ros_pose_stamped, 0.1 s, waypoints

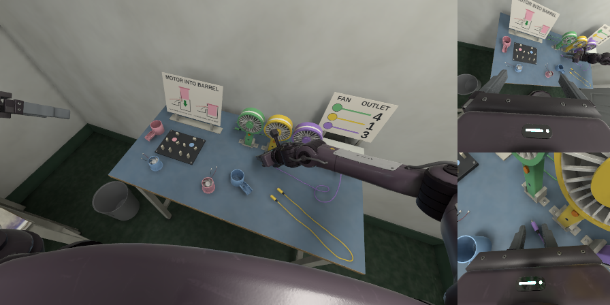R 599 -66 56, 47 38 -80, 63 -78 0, 33. L 380 470 435, 56 -39 -73, -22 -92 32, 110. Base. Camera 125 13 740, 56 9 -82, 15 -99 0
right_pose: {position: {x: 0.5985, y: -0.0664, z: 0.0556}, orientation: {x: -0.894, y: -0.316, z: -0.301, w: 0.105}}
right_gripper: {position: 0.0335}
left_pose: {position: {x: 0.3799, y: 0.4696, z: 0.4351}, orientation: {x: 0.929, y: -0.054, z: 0.313, w: 0.190}}
left_gripper: {position: 0.1100}
base: {forward: 0.0000, left: 0.0000, turn_left: 0.000}

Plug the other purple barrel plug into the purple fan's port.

right_pose: {position: {x: 0.6067, y: -0.0614, z: 0.0255}, orientation: {x: -0.894, y: -0.315, z: -0.300, w: 0.105}}
left_pose: {position: {x: 0.3801, y: 0.4699, z: 0.4349}, orientation: {x: 0.929, y: -0.054, z: 0.313, w: 0.190}}
base: {forward: 0.0005, left: -0.0002, turn_left: 0.001}
